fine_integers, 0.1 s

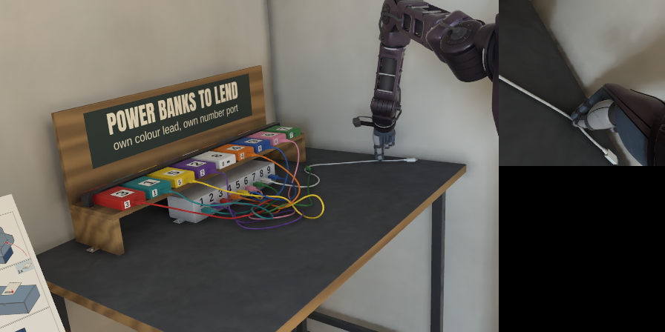R -126 -619 854, 0 0 -100, -67 -75 0, 0, tips 13 35 106, 21 41 105, 6 42 107, -8 34 55, -18 33 50. Base. Camera 977 532 1322, -47 -83 -29, -85 51 -9
-12604,-61918,85359,-29340,11187,74,0,1306,3510,10559,2053,4090,10520,598,4184,10660,-823,3371,5546,-1809,3279,4998,0,0,0

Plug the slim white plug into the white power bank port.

-12505,-61868,85157,-29315,11169,52,0,1316,4777,10168,1857,3607,10324,508,3610,10268,-823,3371,5346,-1709,3279,4798,20,3,-1
